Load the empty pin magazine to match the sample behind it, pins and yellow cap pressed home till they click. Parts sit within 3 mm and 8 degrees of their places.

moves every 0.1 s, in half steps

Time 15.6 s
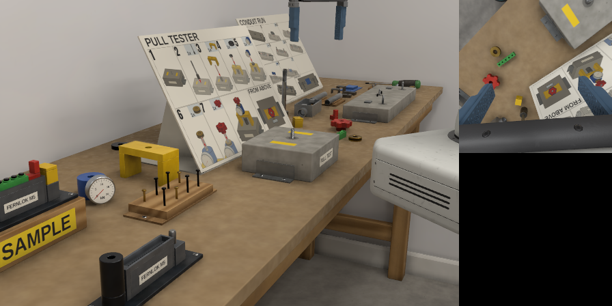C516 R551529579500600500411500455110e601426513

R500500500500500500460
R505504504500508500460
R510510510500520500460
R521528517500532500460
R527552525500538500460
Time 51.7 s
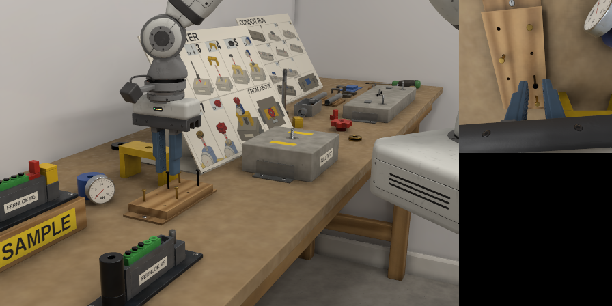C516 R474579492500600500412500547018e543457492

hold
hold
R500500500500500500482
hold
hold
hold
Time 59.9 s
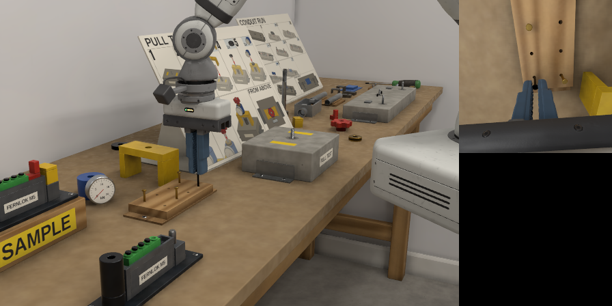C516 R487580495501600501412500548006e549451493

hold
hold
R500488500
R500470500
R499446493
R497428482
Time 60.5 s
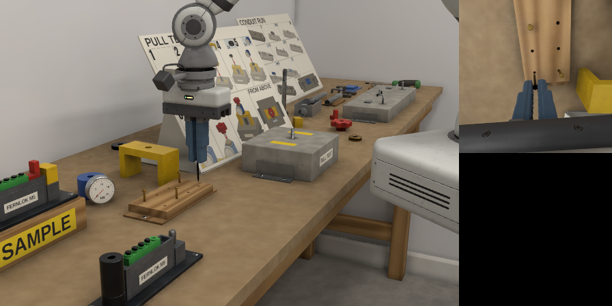C516 R487572495501600501412500548006e551448493

R494428459
R489442430
R485466405
R483484392
R483496389
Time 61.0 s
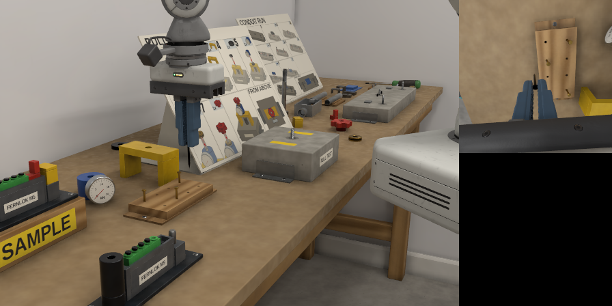C516 R484562477501600501412500548006e556445484

R481500391
R481500391
R481498391
R483498389
R481498391
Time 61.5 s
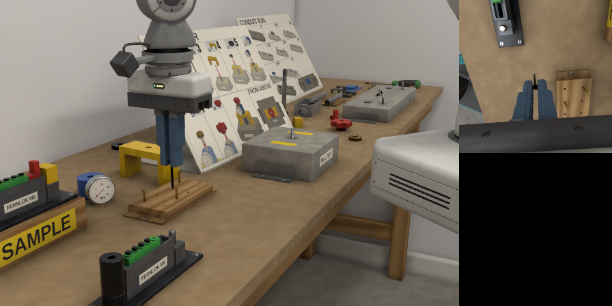C516 R479562447501600501412500548006e553450471

R481500391
R483500392
R483498397
R485498408
R488504429
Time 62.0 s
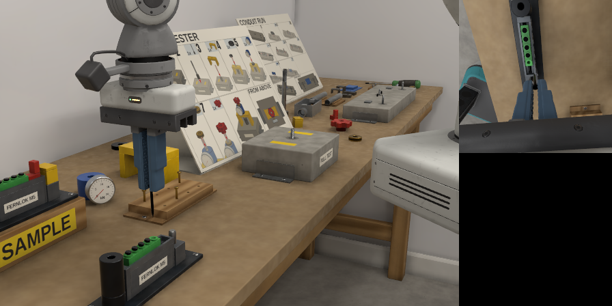C516 R475562421501600501412500548006e549458458

R492514453
R496516475
R498510491
hold
hold
R507504509505498504500
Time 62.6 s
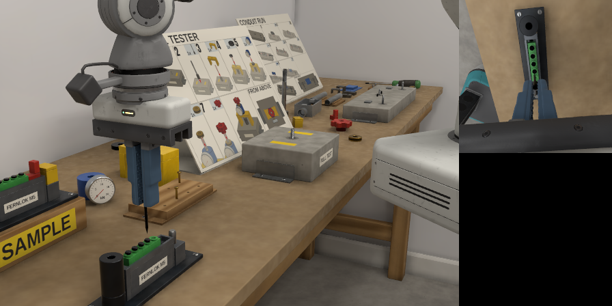C516 R474564417501600501412500548006e548462454

R512508516509498505500
R511512514508500504500
R505514506
R501520502
R501520502
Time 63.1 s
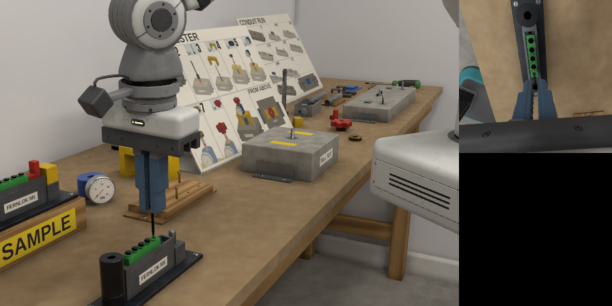C516 R476567419498600505412496548006e548462454

R501526502
R500532500
R500536500
R500530500
R500518500
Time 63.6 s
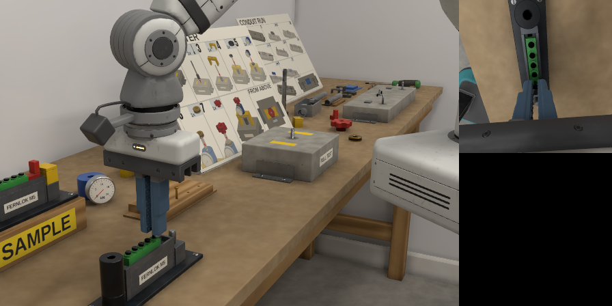C516 R476575419498600505412496548006e546465453

hold
hold
hold
R500500500500500500510
R500500500500500500508
hold
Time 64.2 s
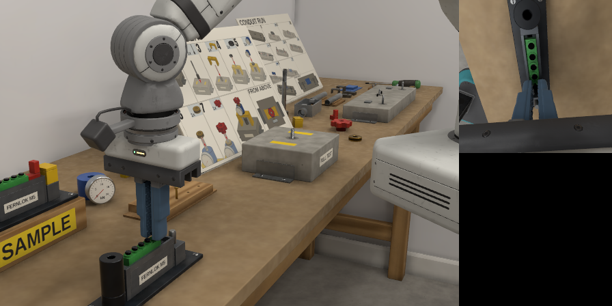C516 R476576419498600505412496548011e546466452

hold
hold
hold
R501496502497500500500
R504488505492500499500
R502486506490500497486
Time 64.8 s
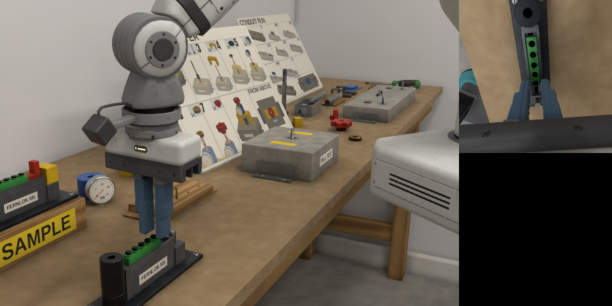C516 R477575420499600502412498548014e546464453

hold
hold
hold
hold
hold
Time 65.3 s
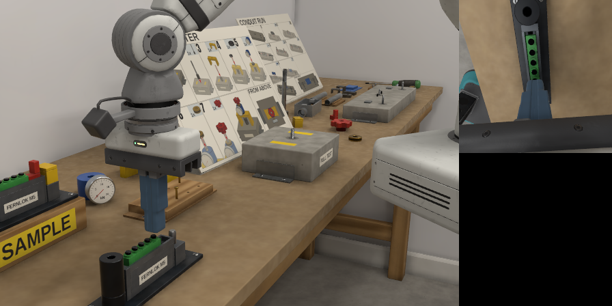C516 R477574420500600500412499548000e546464455

R500508500
R503524500
R503528500
hold
R500510500
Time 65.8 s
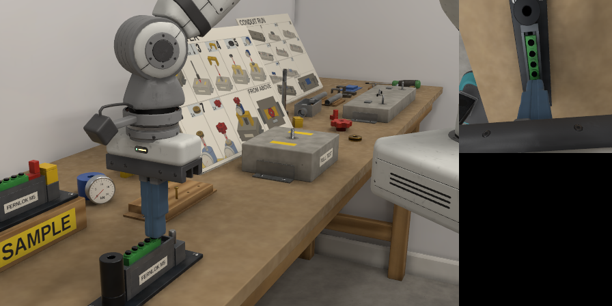C516 R477576420499600500412499548000e546464454

R499496496
R495490491
R492492483
R492504486
R495520491
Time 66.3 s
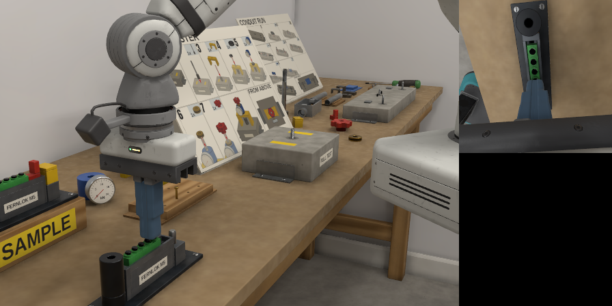C516 R475576417500600500412499548000e545466453

R498522497
hold
R500510497
R498496494
R494490489
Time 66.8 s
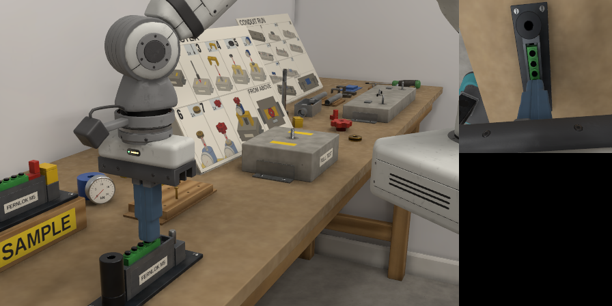C516 R475575416500600501412499548000e545467453

R492492483
R493504485
R495520491
R499524498
hold
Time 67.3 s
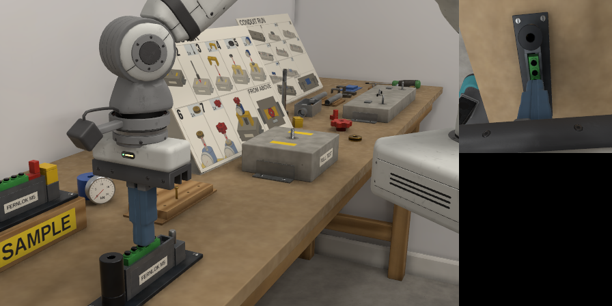C516 R474576414499600500412499548000e544469451

R499510498
R498496497
R494490492
R491492485
R492504483
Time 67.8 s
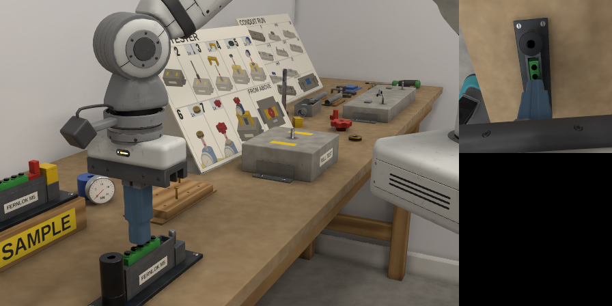C516 R473575412500600500412500548000e544469451

R494520489
R499522498
R501520502
R500512500
R498496497
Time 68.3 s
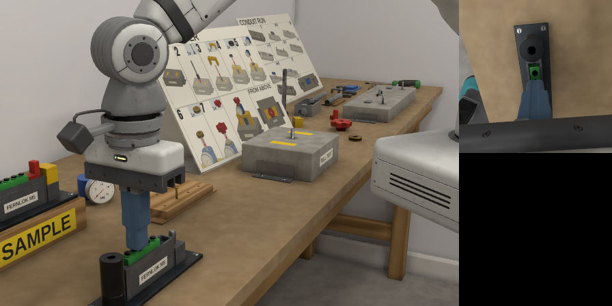C516 R472576411499600500412499548000e543471450

R495490491
R491492485
R492504486
R495520491
R499522498
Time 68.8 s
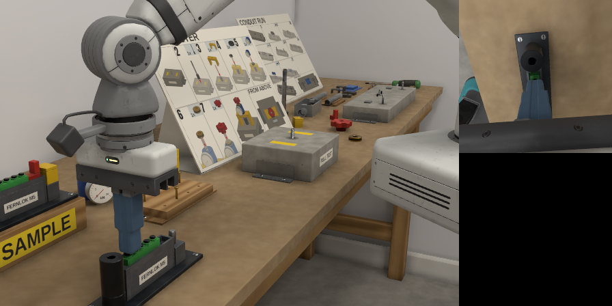C516 R470576408500600500412499548000e543473448

R502520499
R502512499
R500496497
R500490497
R499490498
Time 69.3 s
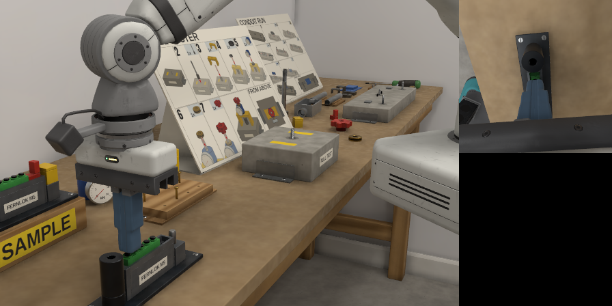C516 R470575408500600500412499548000e543473448

hold
hold
hold
R505478506500500500528
R508458517
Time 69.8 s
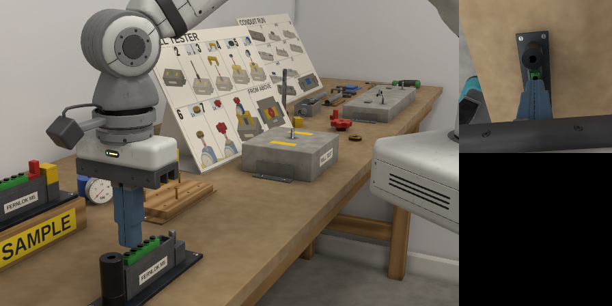C516 R471572409500600500412499548004e543472449

R519448544502502499500
R531458572503504498500
R541470595503504498500
R546476606503504498500
R550480611503504498500
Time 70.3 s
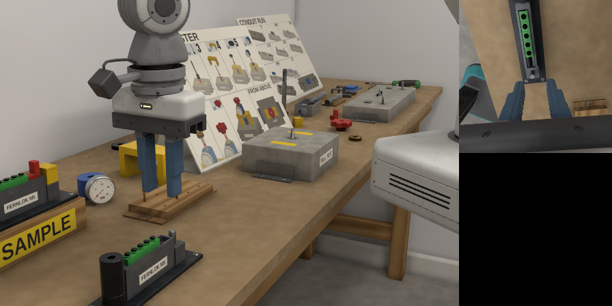C516 R480563429501600502414500550028e550457459

R550482611503504498500
R550482611503504498500
R547480610
R547480610503504498500
R549480609506504498500
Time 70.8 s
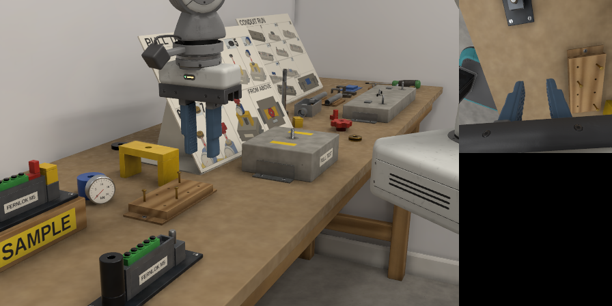C516 R492559457502600504415500553028e560443473

R549482609506504498500
R549482609
R547480610503504498500
R547480610503504498500
R549480609505504496500
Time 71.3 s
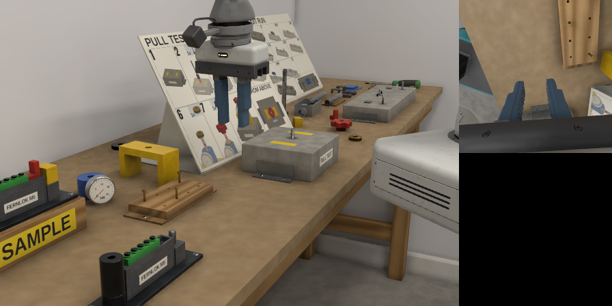C516 R504554484504600507417499556028e571435486

R549482609505504496500
R547484610503504498500
R547486610503504498500
R548488612503504498500
R547490610505504496500
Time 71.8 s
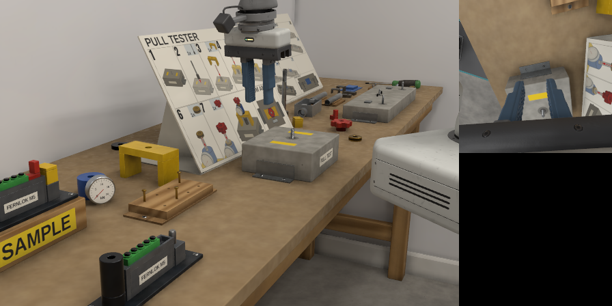C516 R516550512506599509419500558028e581430496

R547494610
R547498610503504498500
R548500612504504499500
R548502612505504496500
R547506613505504496500
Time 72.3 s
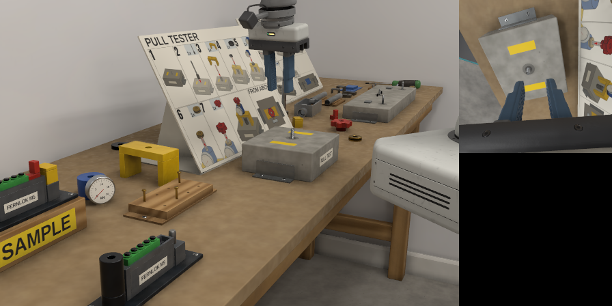C516 R528550540508599511421500561028e586429505

R547508613
R547512613504504499500
R546514611506504498500
R546516611505504496500
R546518611
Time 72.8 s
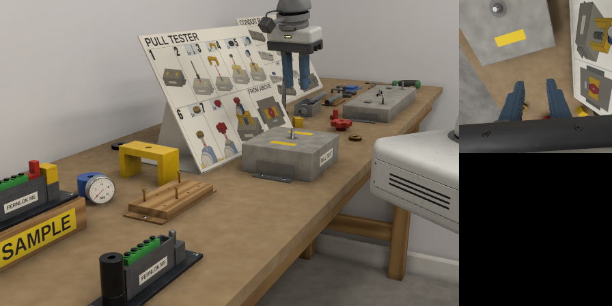C516 R540554567510599513423500564028e587431516

R547518613503504498500
R548518612505504496500
R546518611505504496500
R546518611
R547518613504504499500
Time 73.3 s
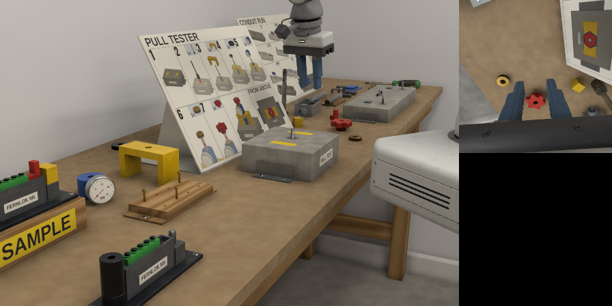C516 R553558595513598514425500566028e587436531

R547518613504504499500
R547518613505504496500
R547518613505504496500
R547518613
R547518610503504498500
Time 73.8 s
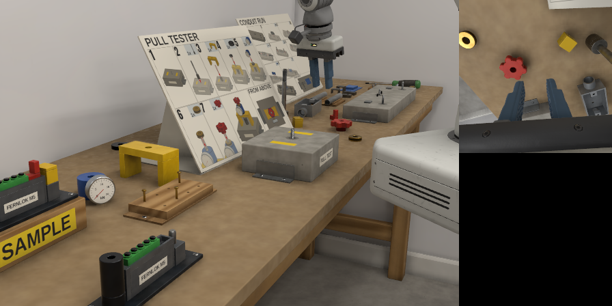C516 R565563622515598516427500568028e588445547

R547522610503504498500
R545530607505504496500
R541544589
R534556567503504498500
R522556541
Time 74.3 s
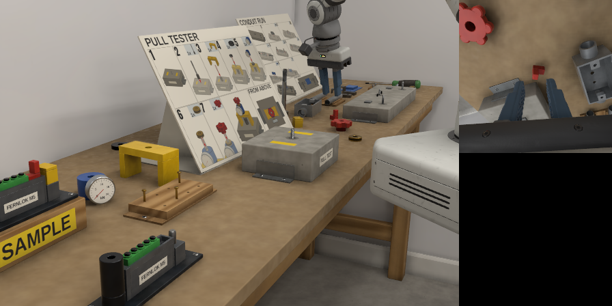C516 R575573644518597517429500571028e591458563

R513546523504502499500
R505526509
hold
hold
hold
R503506500492510506497
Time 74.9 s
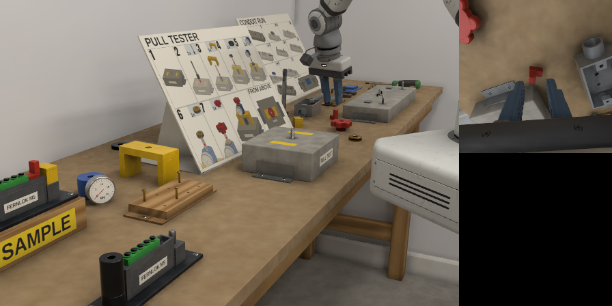C516 R576578646518597519430499571028e590462567

R508512501484518515497
R510516503482522522500
R510514503483522523500
R507516502485520519500
R505520504487516515500
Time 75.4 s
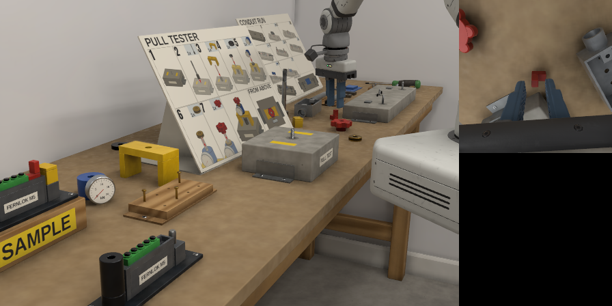C516 R578581647504600503443500582025e596467572

R503528500
R502528499498504504500
R502520499
hold
R500500500
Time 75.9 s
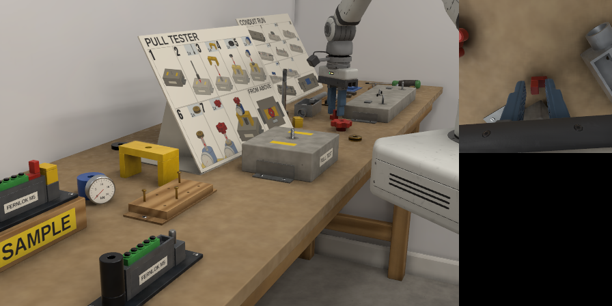C516 R579586647500600500446500584025e597471575

hold
hold
R500500500500500500475
hold
hold
hold
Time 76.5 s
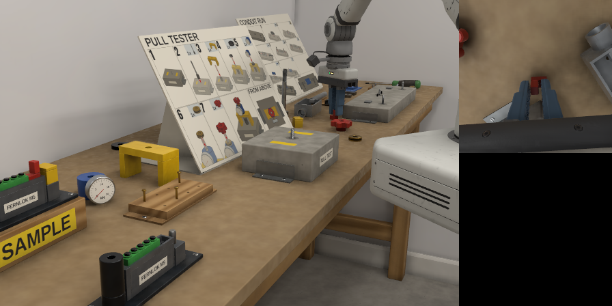C516 R579586647500600500446500584010e597471575

hold
hold
R500488500500496500500
R500466500500492500500
R499438496500486500500
